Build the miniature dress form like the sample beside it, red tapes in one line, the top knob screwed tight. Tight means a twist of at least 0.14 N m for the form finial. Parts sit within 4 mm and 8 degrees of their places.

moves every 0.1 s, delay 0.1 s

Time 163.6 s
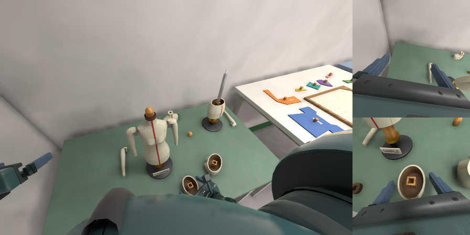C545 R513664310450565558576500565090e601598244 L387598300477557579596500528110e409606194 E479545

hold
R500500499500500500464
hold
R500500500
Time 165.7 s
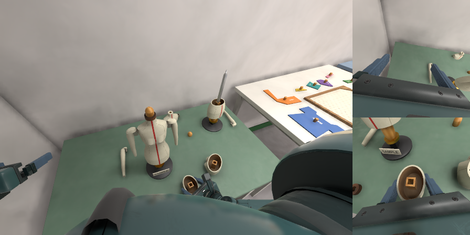C545 R512662310450565558576500565063e606593269 L387597300477557579596500528110e409606194 E479545

R507466508506511493500
R512462513509519488500
R516460518512526485500e478523490
R520457522513529483500e469529492
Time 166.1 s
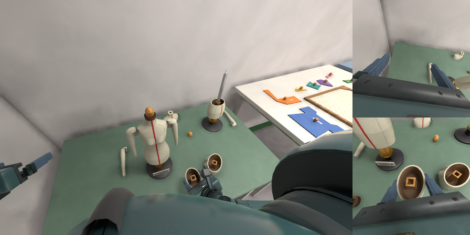C545 R516648314472563572587484547063e605594268 L387597300477557579596500528110e409606194 E479545

R522454524512530483500e464530494
R523453527510529485500e461528495
R522453528509527488500e459525491
R521453529507524491500e458524486
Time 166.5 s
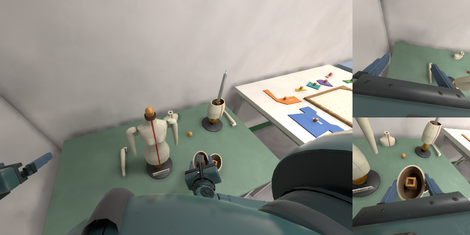C545 R525630324517552584592460506063e592605266 L387598300477557579596500528110e409606194 E479545

R521454530505521494500e455522486
R520456532504518496500e453519491
R519457533503516498500e449515497
R518458533503515500500e445511504
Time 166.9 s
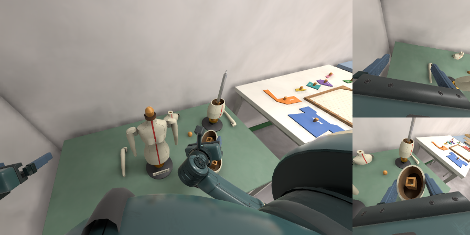C545 R534611336545545577586454477063e574614261 L387597300477557579596500528110e409606194 E479545

R517460534502513502500e443507511
R517461536502511503500e440502518
R516462538501510504500e442495527
R515463539501509505500e455489541
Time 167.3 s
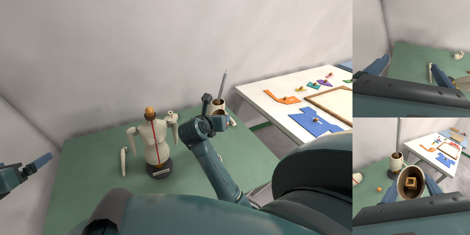C545 R542595350557546569582458461063e550617265 L387597300477557579596500528110e409606194 E479545

R515463540502508506500e461483546
R515465541502507507500e466478548
R513467542502507508500
R513468544502507509500
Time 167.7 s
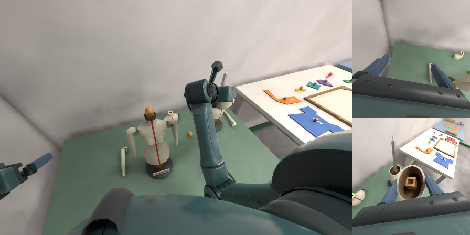C545 R548580366560551562580466451063e532611282 L387598300477557579596500528110e409606194 E479545

R514470545502507510500
R513472546503506511500
R512474548504506512500
R512477550505507512500e502461540
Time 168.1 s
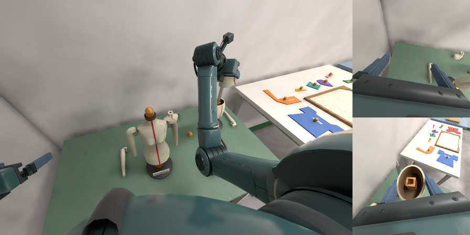C545 R553569385557559557579479442063e526597303 L387598300477557579596500528110e409606194 E479545

R512482550506508512500e505462536
R510490545507507510500e506469527
R509498537506505508500
R508504525504503505500
